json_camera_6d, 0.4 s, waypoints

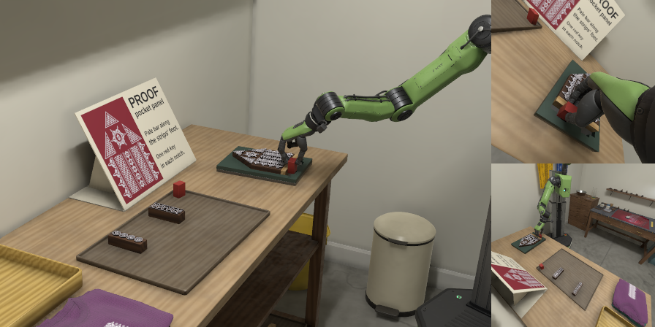R 147 -11 2096, 0 87 49, -94 -17 31, 16, tips 15 31 124, 23 62 125, 6 62 125, -10 43 56. Base. Camera 854, 3 -92 -39
{"arm": {"position": [0.147, -0.011, 2.096], "rotation": [-0.352, 0.458, -0.816, -0.936, -0.174, 0.306], "gripper": 0.016, "thumb": [0.015, 0.031, 0.124], "index": [0.023, 0.062, 0.125], "middle": [0.006, 0.062, 0.125], "ring": [-0.010, 0.043, 0.056]}, "base": [0.000, 0.000, 0.000]}

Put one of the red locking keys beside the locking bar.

{"arm": {"position": [0.146, -0.007, 2.096], "rotation": [-0.351, 0.457, -0.817, -0.936, -0.172, 0.306], "gripper": 0.001, "thumb": [0.018, 0.055, 0.115], "index": [0.022, 0.050, 0.121], "middle": [0.005, 0.050, 0.120], "ring": [-0.010, 0.042, 0.057]}, "base": [0.000, 0.000, 0.000]}
